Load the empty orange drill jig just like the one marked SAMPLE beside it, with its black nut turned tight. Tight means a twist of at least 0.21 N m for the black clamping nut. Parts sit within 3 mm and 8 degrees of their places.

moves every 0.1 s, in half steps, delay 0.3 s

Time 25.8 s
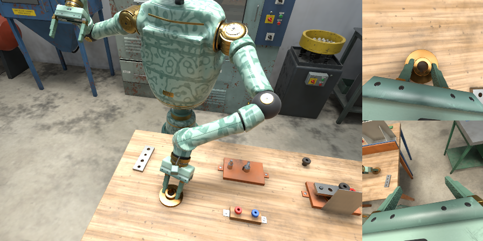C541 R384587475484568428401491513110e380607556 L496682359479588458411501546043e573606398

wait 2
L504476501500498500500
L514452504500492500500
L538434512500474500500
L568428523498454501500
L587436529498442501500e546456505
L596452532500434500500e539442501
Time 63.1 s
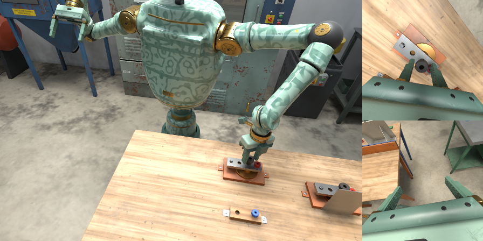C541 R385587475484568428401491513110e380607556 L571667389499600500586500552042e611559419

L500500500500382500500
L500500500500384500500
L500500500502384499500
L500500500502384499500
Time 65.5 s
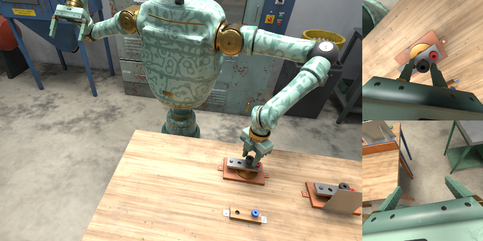C541 R385587475484568428401491513110e380607556 L571667389500600500552500415042e620576428

L499498503
L499498503500504500500
L499500503500542500500
L499500503500588500500
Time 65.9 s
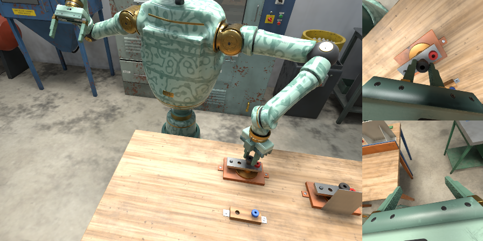C541 R385587475484568428401491513110e380607556 L572667389501600500552500415031e620576428

L499500503500612500500
L499500503500616500500
L499500503500618500500
L499500503500618500500
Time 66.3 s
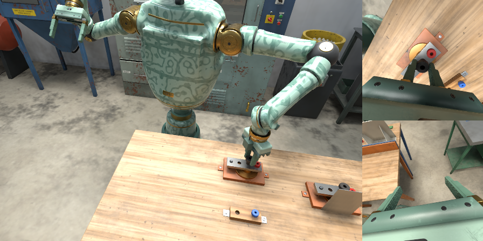C541 R385587475484568428401491513110e380607556 L572667389501600500511500401031e620575427

L499500503501620502500
L499500503501620502500
L499500504498620501500e493480492
L499500504499620503500
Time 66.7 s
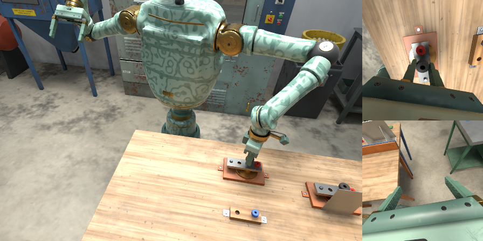C541 R385587475484568428401491513110e380607556 L572667388501600500430500428031e620575427

L499500504501620502500
L499500504500618500500
L501500504500618500500
L501500504501620502500
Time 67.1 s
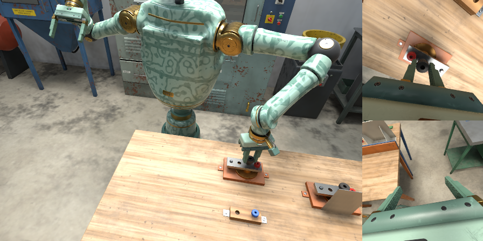C541 R384587475484568429401491514110e381607556 L571667388500600499401500511031e619571426

L501500504500620500500
L501500504500618500500
L501500504500616500500
L503500503500618500500
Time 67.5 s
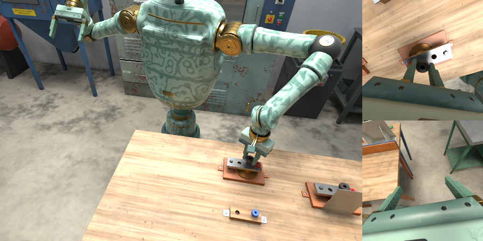C541 R384587475484568428401491513110e381607556 L571667388499600499447500585031e617568424

L503500503500620500500
L503500503500620500500
L503500503500618500500
L503500503498618501500
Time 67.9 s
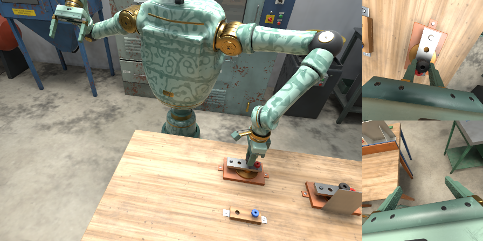C541 R384587475484568428401491513110e381607556 L571667389499600500532500595031e614563421

L503500503498618501500
L503500503500618500500
L503500501500618500500
L503500501500616500500
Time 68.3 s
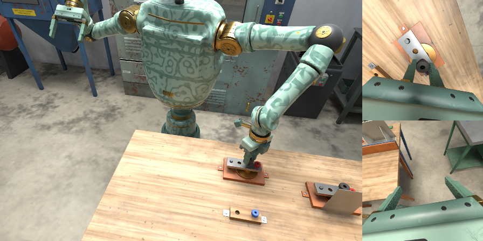C541 R384587475484568429401491513110e381607556 L571667389500600500594500534031e609558418

L503498501500580500500
L503498503500532500500
hold
hold
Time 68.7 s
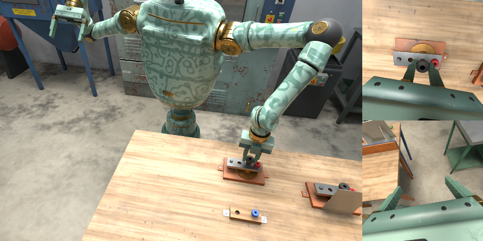C541 R384587475484568428401491513110e381607556 L571667389500600501588500452031e605554415

L501498502500500500511
hold
hold
hold
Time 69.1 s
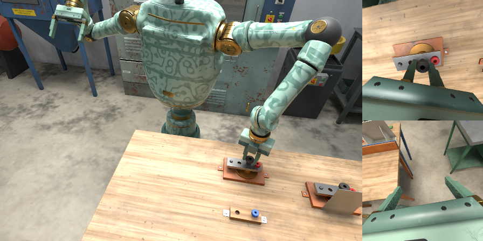C541 R384587475484568429401491513110e381607556 L571667389501600501584500446033e605554415

L500500500500482500500
L500500500500436500500
L500500500500398500500
L501500502500386500500
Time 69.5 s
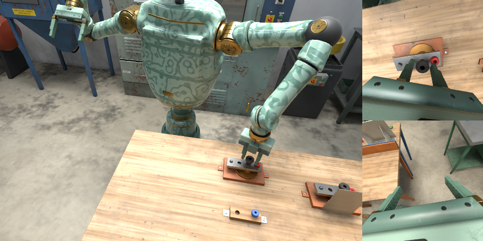C541 R385587475484568428401491513110e381607556 L571667389501600501585500448042e605554415

L501500502500382500500
L500500500500382500500
L500500500500384500500
L500498500500384500500
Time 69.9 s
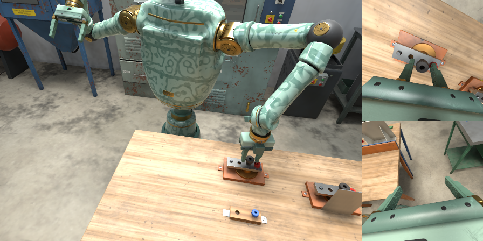C541 R385587475484568428401491513110e381607556 L571667389500600501598500521042e610558418

L500498500502382499500
L500500500502384499500
L500500500500384500500
L500500500499382498500
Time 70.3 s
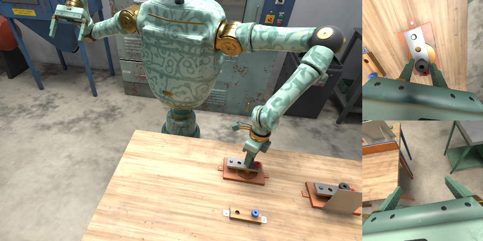C541 R385587475484568428401491513110e381607556 L571667389499600500545500589042e614564421

L500500500499384498500
L498500501500382500500
L498498501500382500500
L500500500502384499500
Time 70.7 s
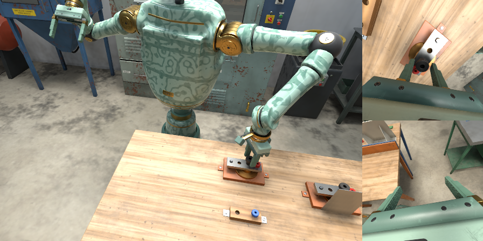C541 R385587475484568428401491513110e381607556 L571667389500600500459500591042e617569424

L502500499502384499500
L502500499499384498500
L501500502499384498500
L498498501500382500500
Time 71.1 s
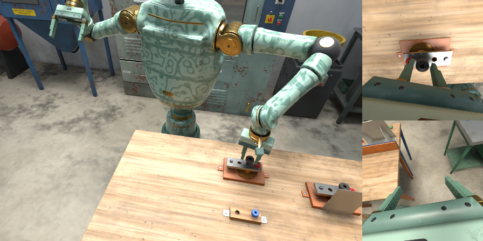C541 R385587475484568428401491513110e381607556 L571667389500600500403500524042e619573426

L500498500502382499500
L500500500502382499500
L501500502500384500500
L501500502500382500500
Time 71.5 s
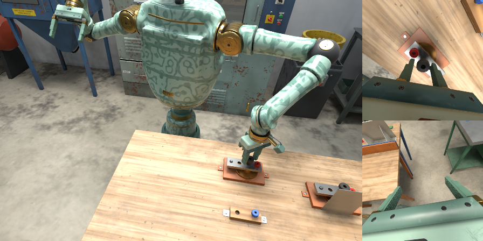C541 R385587475484568428401491513110e381607556 L571667389500600500421500439042e620575427

L500500500502384499500
L500500500502382499500
L500500500500402500500
L500498500500448500500
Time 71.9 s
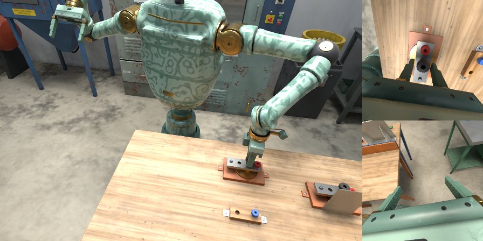C541 R385587475484568428401491513110e381607556 L571667389500600500498500400042e620576427

hold
hold
L501500502500500500460
L501500502500500500460
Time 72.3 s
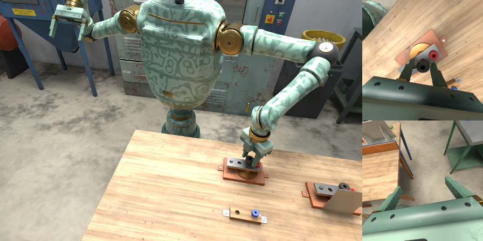C541 R385587475484568428401491513110e381607556 L571667389500600500552500415042e620576427

L500500500500500500460
hold
L499500503500504500500
L499500503500540500500
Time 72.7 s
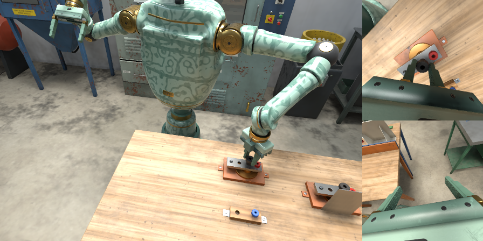C541 R385587475484568428401491513110e381607556 L572667389500600500552500415031e620576427

L499500503500588500500
L499500503500614500500
L499500503500616500500
L499500503498618501500
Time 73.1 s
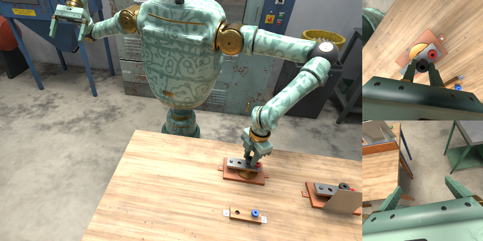C541 R385587475484568428401491513110e381607556 L572667389500600500522500402031e620576427

L499500503498618501500
L499500503498618501500
L499500503501620502500e495484493
L499500503501618502500
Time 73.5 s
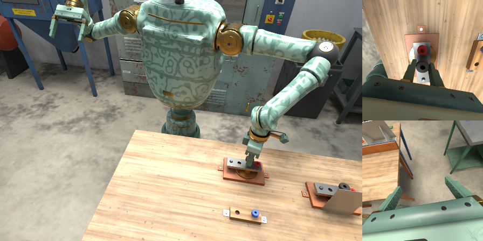C541 R384587475484568429401491513110e381607556 L571667388501600500438500421031e620575427

L499500504498618501500
L499500504499618503500
L501500504501618502500
L501500504500618500500
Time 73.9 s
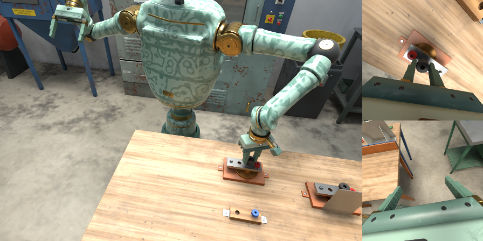C541 R384587475484568429401491513110e381607556 L571667388501600499400501499031e619572426

L501500504500620500500
L501500504500618500500
L501500504500618500500
L501500504500618500500
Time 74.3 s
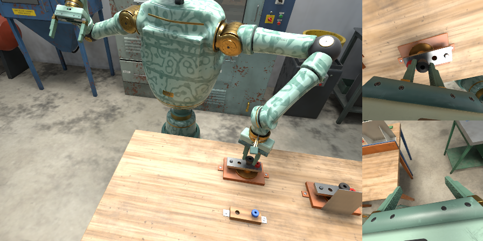C541 R384587475484568429401491513110e381607556 L571668388500600499437501578031e617569424

L503500503500620500500
L503500503500618500500
L503500503500618500500
L503500503500618500500
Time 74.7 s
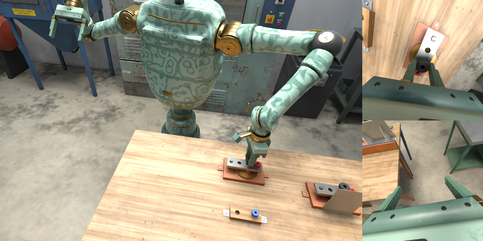C541 R384587475484568429401491513110e381607556 L571668388499600500521500598031e614564422

L503500503500620500500
L503500503498618501500
L503500503498618501500
L503500503500618500500
